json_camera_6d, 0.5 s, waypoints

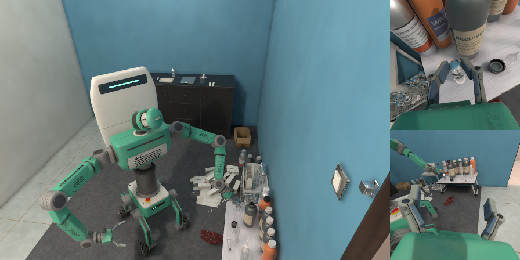R -419 627 1451, 97 -7 23, 19 82 -55, 116. L 340 569 1858, 74 67 -7, -49 47 -73, 26. Base. Camera 1843, -1 -85 -53
{"right": {"position": [-0.419, 0.627, 1.451], "rotation": [0.145, -0.572, -0.807, 0.187, 0.817, -0.546], "gripper": 0.116}, "left": {"position": [0.340, 0.569, 1.858], "rotation": [0.457, -0.578, -0.676, -0.492, 0.469, -0.734], "gripper": 0.026}, "base": [0.000, 0.000, 0.000]}

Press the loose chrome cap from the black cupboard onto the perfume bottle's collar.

{"right": {"position": [-0.418, 0.628, 1.451], "rotation": [0.147, -0.573, -0.806, 0.187, 0.817, -0.546], "gripper": 0.116}, "left": {"position": [0.339, 0.569, 1.859], "rotation": [0.456, -0.579, -0.676, -0.492, 0.470, -0.733], "gripper": 0.057}, "base": [0.000, 0.000, 0.000]}
